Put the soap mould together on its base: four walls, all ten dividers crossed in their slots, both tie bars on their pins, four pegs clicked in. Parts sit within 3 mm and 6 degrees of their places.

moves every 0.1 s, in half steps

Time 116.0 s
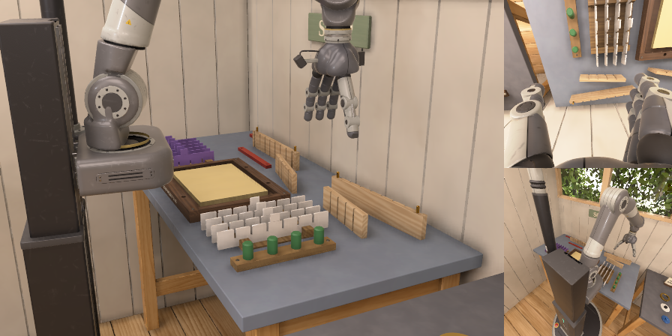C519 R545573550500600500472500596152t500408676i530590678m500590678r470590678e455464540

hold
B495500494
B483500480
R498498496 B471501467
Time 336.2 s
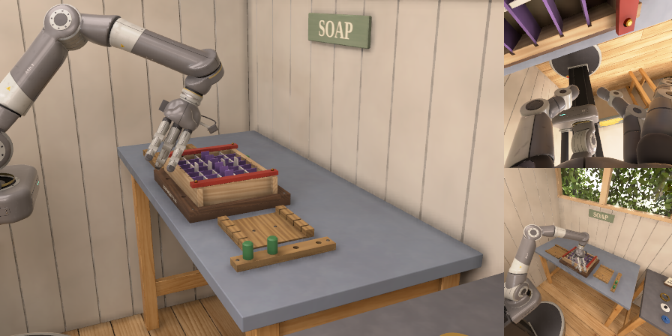C519 R435610597455587480510482402032t500471676i530622659m500527678r470625657e372524625

hold
R509502489499498497500
R520502477500496493500
R537500457500492484500
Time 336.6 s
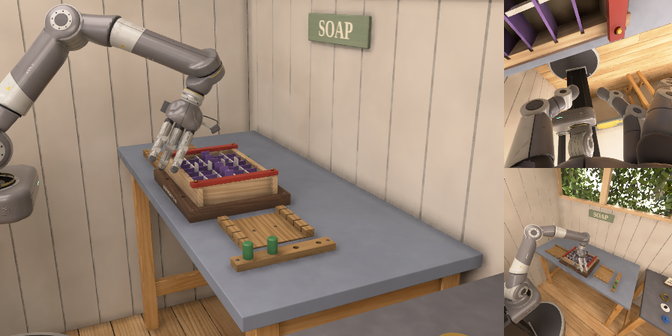C519 R438611594458588478512482402032t500471676i530622659m500527678r470625657e373524624

R555498437500488477500
R570498421501484470500
R583500410501482466500
R586498405503482463500
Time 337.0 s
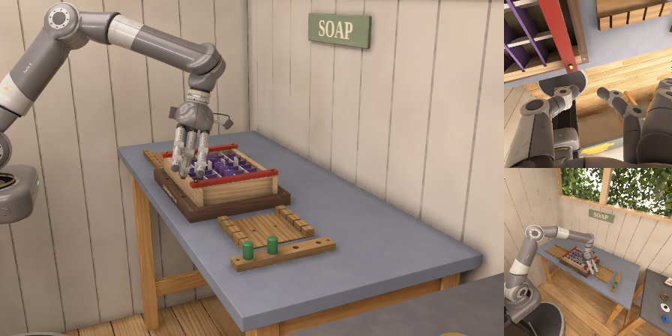C519 R452611578478594476519480404032t500471676i530622659m500527678r470625657e375523619

R587498403504482461500
R586498402504482461500
R586498402504480461500
R588498401506480462500
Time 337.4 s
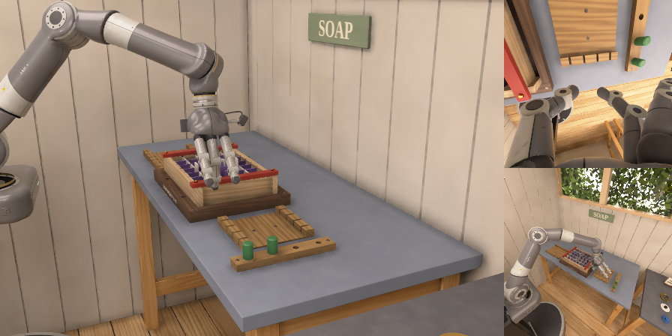C519 R475611554510597480528477407032t500471676i530622659m500527678r470625657e378522607

R588498401509482461500
R587502400511482462500
R584508401511482462500
R581530406511482465500
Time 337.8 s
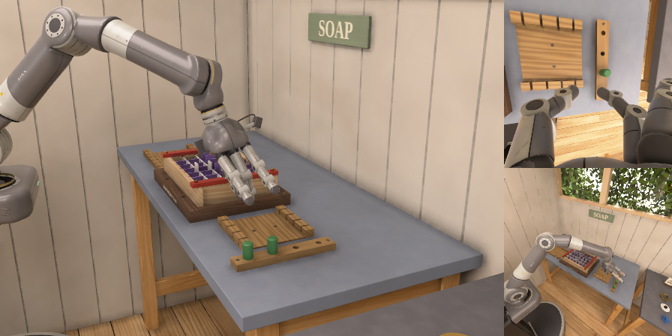C519 R494613533536593491535477409032t500471676i530622659m500527678r470625657e385524590

R575556416512484468500
R557578434509488473500
R539588453507492481500
R520570477505496487500
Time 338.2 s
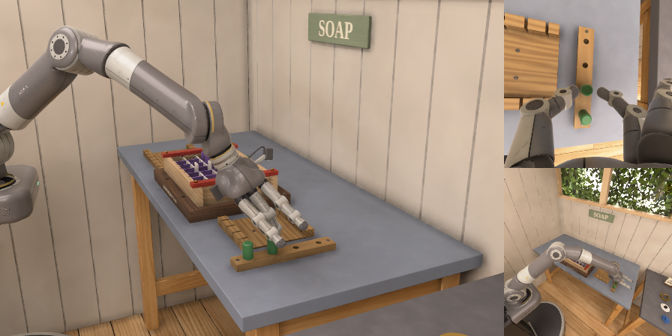C519 R505627521549587499539478411032t500471676i530622659m500527678r470625657e393535572

R507544492e508516486
R500518500
hold
hold
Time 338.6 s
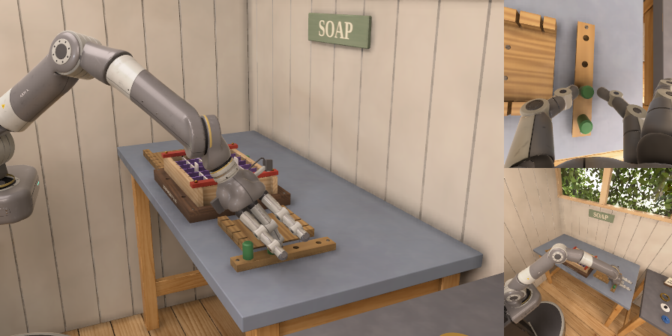C519 R506633520552586501538478410032t500471676i530622659m500527678r470625657e394537570

R500500500
hold
hold
R499500502
R501500503
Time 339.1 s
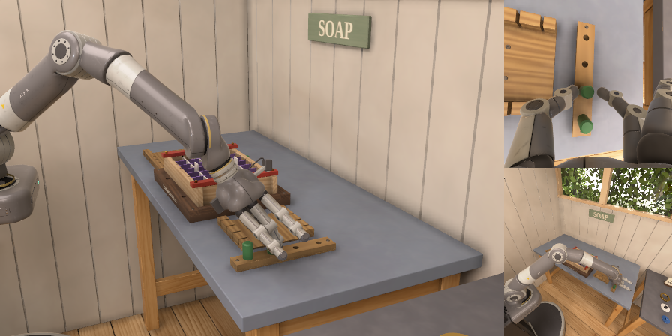C519 R506633520552585501538477410032t500471676i530622659m500527678r470625657e394537570

hold
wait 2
Rt500504500i500502498m500496500
Rt500505500m500495500
Rm500495500
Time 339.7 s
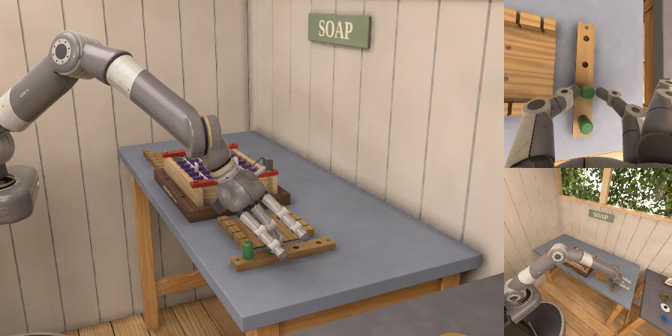C519 R507633520552585501538477410025t500475676i530621660m500523678r470625657e394537570

Rt500505500i500503497m500495500
Rt500505500m500495500
Rt500503499m500495498
Rt500511496i500501499m500482493r500497503
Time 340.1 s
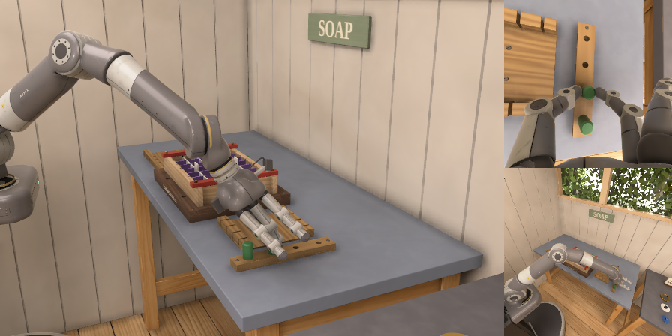C519 R507633520552585501538478410021t500477676i530620661m500521678r470625657e394537570

Rt500519492i500497502m500470486r500493506
R500498500t500522490i500494505m500468484r500491508
R500486500t500523490i500493505m500468485r500492506
R500470500i500495503r500492506
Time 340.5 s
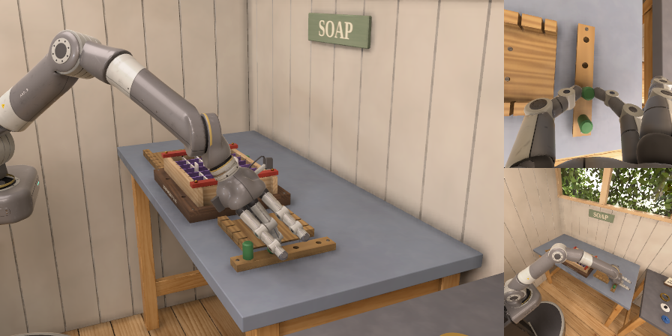C519 R507632520552586501538478410018t500478675i530613667m500519677r470616664e394537570

R497444501i500496503r500493505
R493420508i500494504r500497502
R481406524i500493504
R468410542i500497502
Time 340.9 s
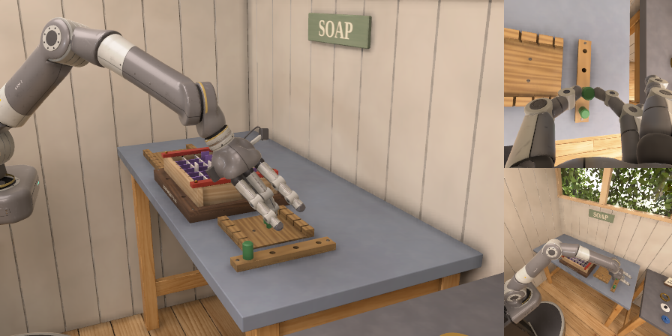C519 R505616523552585501538477410018t500478675i530606672m500519677r470606672e389530574

R454430563i500498501
R441456581i500497501
R430478591501500503500i500498501
R426494598502498504500i500497501
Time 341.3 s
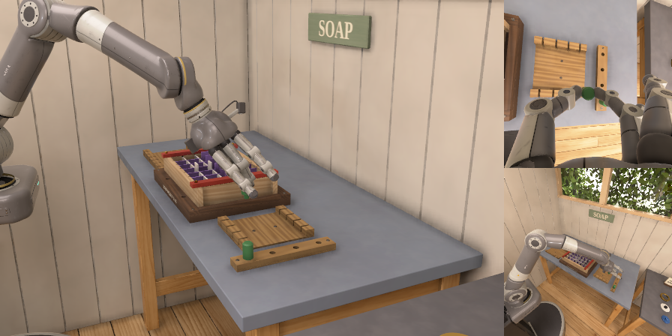C519 R490605542552585501538478410018t500478675i530603673m500519677r470605672e373516584

R425502600i500496502
R423502599502500504500
R423502599i500496502
R425502600
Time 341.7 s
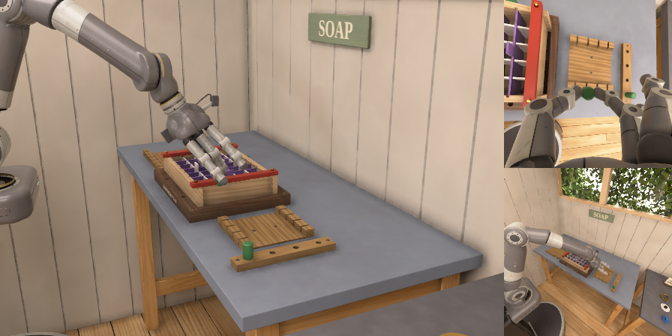C519 R473605564552586502538479410018t500478675i530598675m500519677r470605672e354506591

R425502600
R425502600503498502500
R424504597i500498500
R428510595502500504500
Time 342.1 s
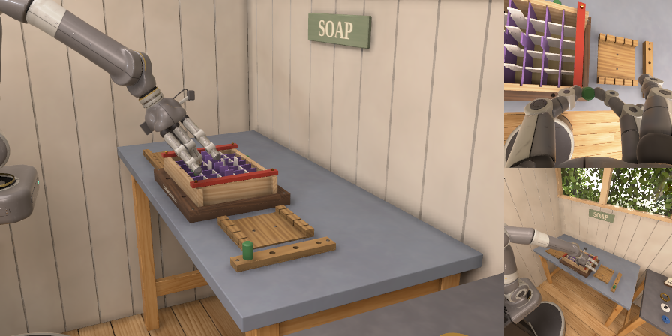C519 R457605585552585504539480410018t500478675i530595676m500519677r470605672e335501590

R437528584
R450550568
R466570545
R479576527
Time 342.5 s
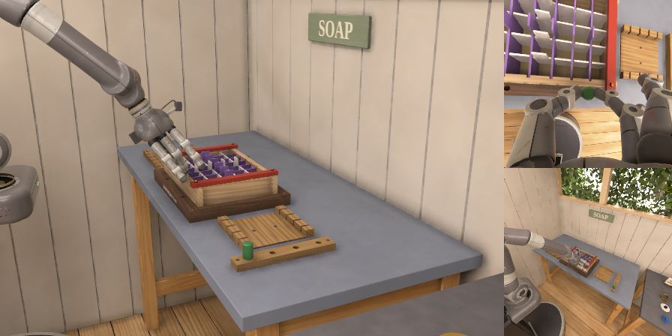C519 R448615597551586503539481410017t500478675i530595676m500519677r470605672e331500589

R490562513
R496538502
R498516499
R498504499
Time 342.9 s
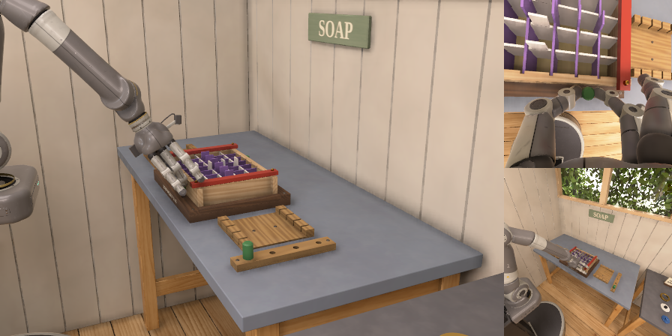C519 R446625599551586504539481410017t500478675i530595676m500519677r470605672e336501592

hold
hold
R505498503501500503500
R510498506
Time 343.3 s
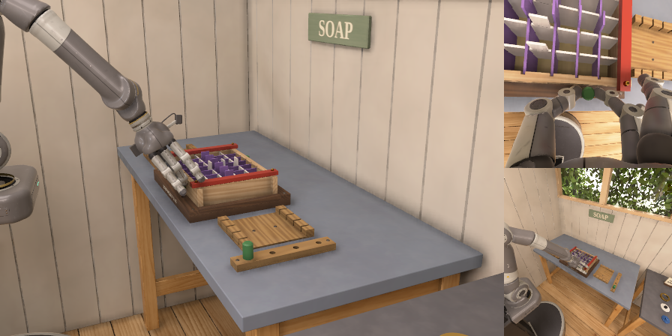C519 R447625599550587504539482410017t500478675i530595676m500519677r470605672e337501593

R509502505
R506504501
R504508500
R504510500
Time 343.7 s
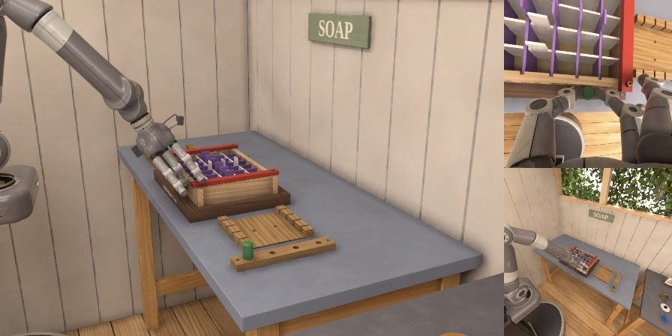C519 R447626599549587504539482410017t500478675i530595676m500519677r470605672e338502593

R504512500
R503512502
R503510502
hold
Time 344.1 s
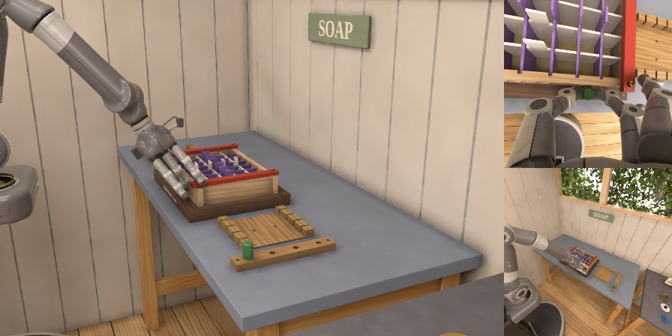C519 R447627599549587504539482410017t500478675i530595676m500519677r470605672e339502594

hold
R504514500
R504522500
R504526500
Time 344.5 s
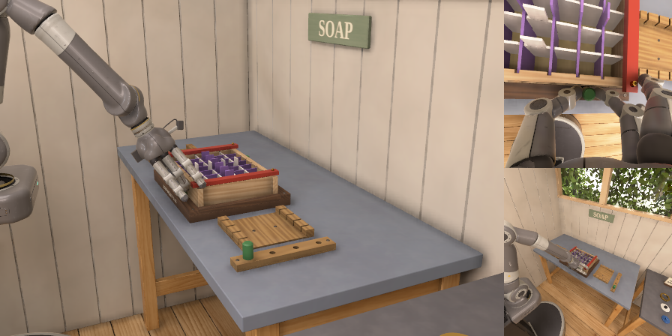C519 R447629600550587505540482410017t500479674i530595676m500519677r470605672e340502594

R504526500
R506524501
hold
R504510500
